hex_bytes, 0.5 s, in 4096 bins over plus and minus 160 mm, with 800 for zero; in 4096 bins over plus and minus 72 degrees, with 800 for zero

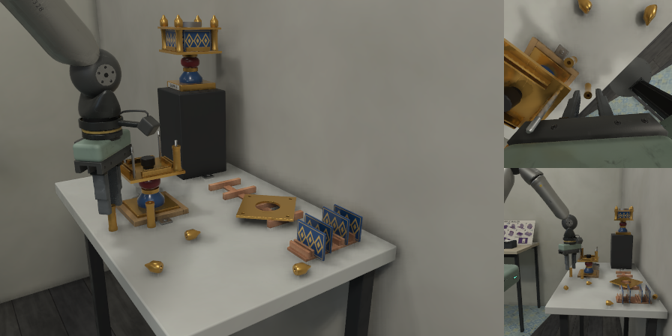R -245 305 700, 0 100 0, -17 0 -98, 29. Base. Camera 357, 0 32 95, 100 -1 0

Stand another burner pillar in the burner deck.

7FD7F68B7800800800BD6800800800
